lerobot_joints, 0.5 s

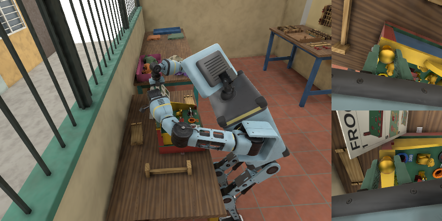R joints 138 62 -95 86 -82 103 103, 527 -437 269, 0 -1 -100, -98 -21 0, 29. L joints 128 0 -80 69 -85 103 -103, 528 -50 268, 0 0 -100, 13 -99 0, 29. Torso joints 378. Base. Camera 440 932 1065, 2 -81 -58, -100 3 -8
{"right_j1.pos": 138.3, "right_j2.pos": 62.3, "right_j3.pos": -94.8, "right_j4.pos": 86.5, "right_j5.pos": -82.4, "right_j6.pos": 102.7, "right_j7.pos": 102.6, "right_grip.pos": 26, "left_j1.pos": 128.3, "left_j2.pos": -0.2, "left_j3.pos": -80.0, "left_j4.pos": 68.6, "left_j5.pos": -85.1, "left_j6.pos": 102.6, "left_j7.pos": -102.6, "left_grip.pos": 26, "t1.pos": 378.1, "forward.pos": 0.0, "left.pos": 0.0, "turn_left.pos": 0.0}

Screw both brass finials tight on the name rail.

{"right_j1.pos": 139.4, "right_j2.pos": 62.3, "right_j3.pos": -96.4, "right_j4.pos": 86.7, "right_j5.pos": -81.4, "right_j6.pos": 102.1, "right_j7.pos": 163.9, "right_grip.pos": 0, "left_j1.pos": 127.3, "left_j2.pos": -0.2, "left_j3.pos": -78.6, "left_j4.pos": 69.1, "left_j5.pos": -86.4, "left_j6.pos": 103.3, "left_j7.pos": -163.2, "left_grip.pos": 0, "t1.pos": 378.7, "forward.pos": -0.2, "left.pos": 0.0, "turn_left.pos": 0.0}
